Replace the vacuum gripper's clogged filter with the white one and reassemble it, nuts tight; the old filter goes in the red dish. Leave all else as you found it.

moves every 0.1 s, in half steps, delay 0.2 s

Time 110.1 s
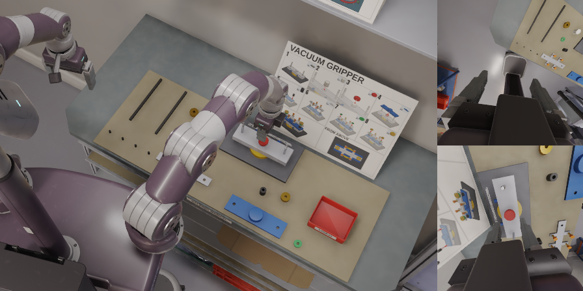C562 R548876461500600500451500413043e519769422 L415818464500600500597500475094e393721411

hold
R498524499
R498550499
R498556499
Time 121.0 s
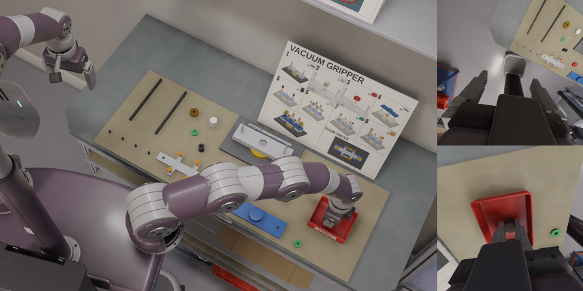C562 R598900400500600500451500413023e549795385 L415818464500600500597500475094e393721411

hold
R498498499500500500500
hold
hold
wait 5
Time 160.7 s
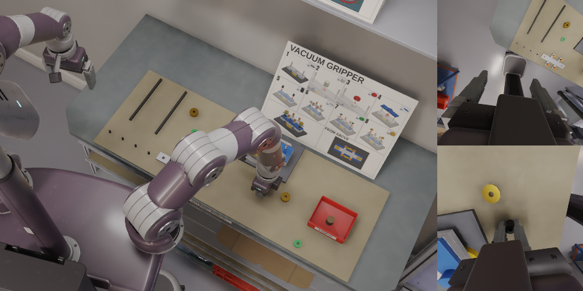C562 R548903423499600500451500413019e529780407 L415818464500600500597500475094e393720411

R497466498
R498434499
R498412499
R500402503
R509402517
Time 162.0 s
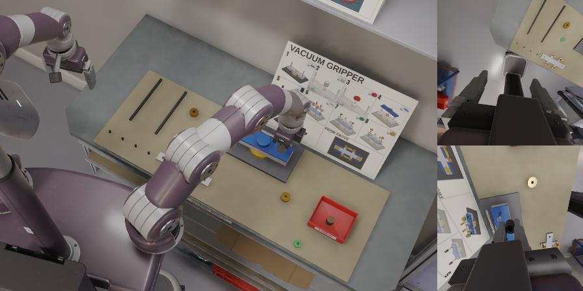C562 R563871449499600499451499413019e526768413 L416818464500600500597500475094e393720411

R502504504
R497506498
R497510498
R498508499
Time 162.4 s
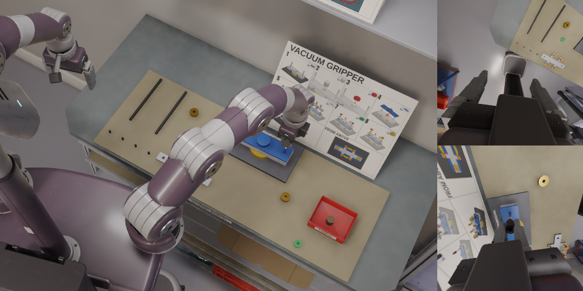C562 R565874452500600500451500413019e527772414 L415818464500600500597500475094e393720411

hold
hold
hold
hold
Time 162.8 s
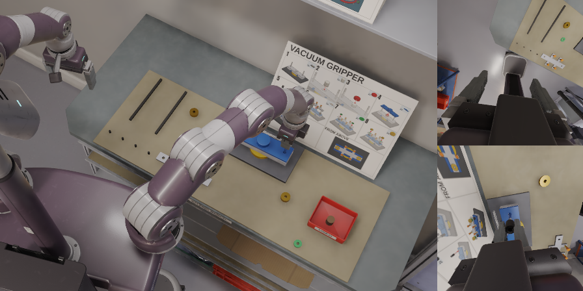C562 R565875452500600500451500413019e527773414 L415818464500600500597500475094e393720411

hold
R497498500
R496498502
R494502501
R496506499
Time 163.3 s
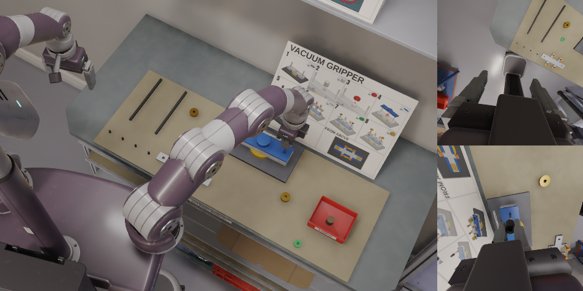C562 R565875452500600500451500413019e527773414 L415818464500600500597500475094e393720411

R496506499
R497508498
R497506498
hold
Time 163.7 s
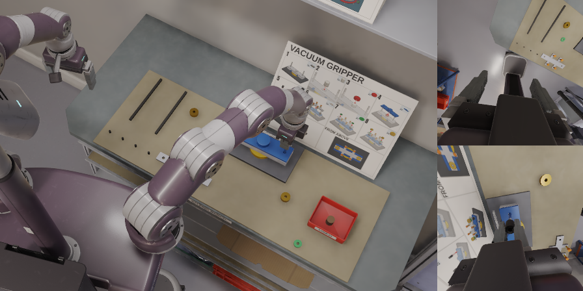C562 R564878452500600500451500413019e527774415 L415818464500600500597500475094e393720411

hold
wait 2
R498518499
R498538499
R498544499
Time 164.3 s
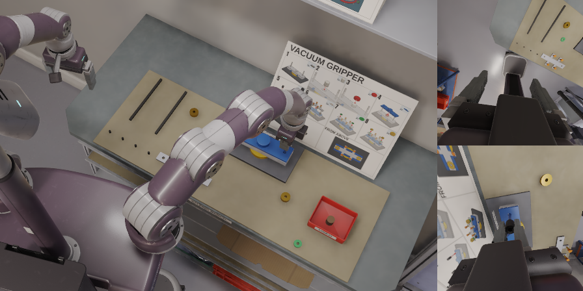C562 R564881452500600500451500413019e528776415 L415818464500600500597500475094e393720411

R498540499
R497526498
R497514498
hold
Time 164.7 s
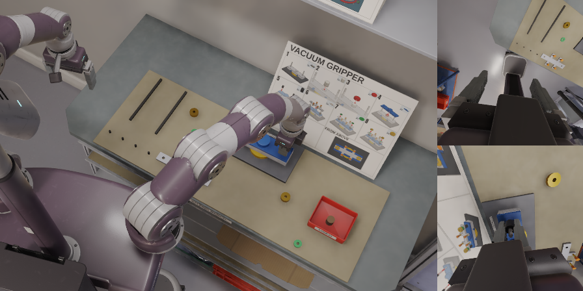C562 R564889452500600500451500413019e529784416 L416818464500600500597500475094e393720411

hold
hold
R497498500500500500513
hold
R497498498
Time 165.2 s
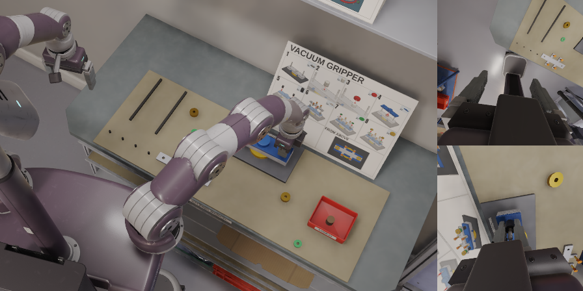C562 R564889452500600500451500413019e529784416 L415818464500600500597500475094e393720411

hold
R498494499
R498474499
R498452499
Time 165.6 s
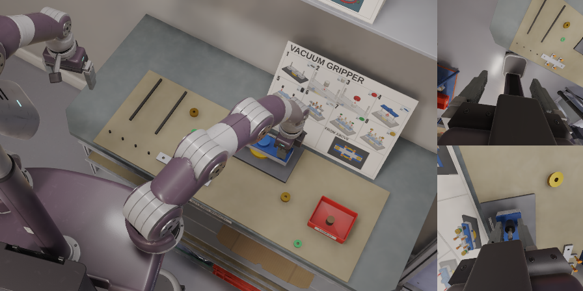C562 R564889452500600500451500413032e529784416 L415818464500600500597500475094e393720411

R498440499
R491438498500500500508
R462448493
R431460491
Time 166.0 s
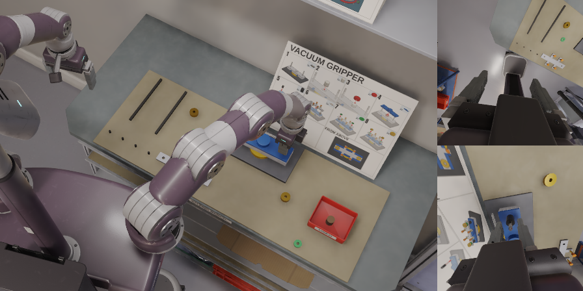C562 R564877452501600500451501413040e527774415 L415818464500600500597500475094e393720411

R410476487
R400490484
R397496485
R399498486500502503500
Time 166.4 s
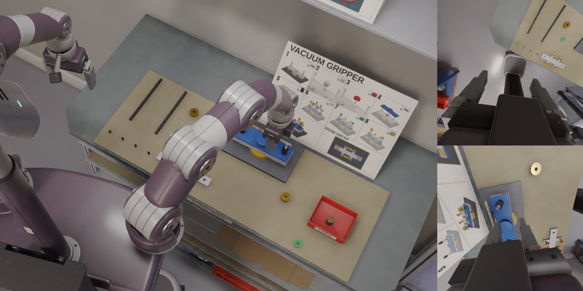C562 R549872450501600500451501413040e518761415 L415818464500600500597500475094e393720411

R399498486
R397498485
R397498485
R397500485
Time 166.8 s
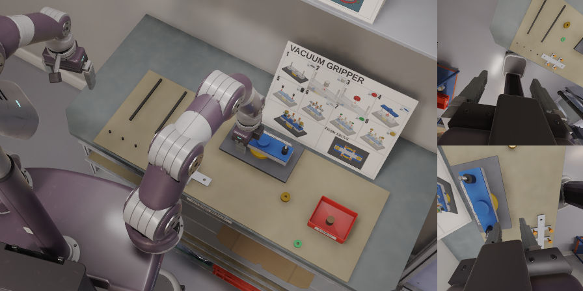C562 R527872448501600501450501413040e506755416 L415818464500600500597500475094e393720411

R397500485
R399504486
R403520487
R413538487
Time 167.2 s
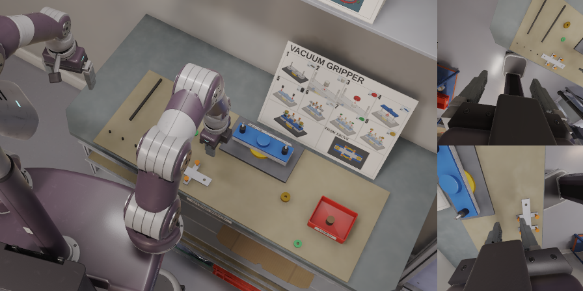C562 R504872445501600500450501413040e493751417 L415818464500600500597500475094e393720411

R435562489
R457580494
R478574495
R491556495
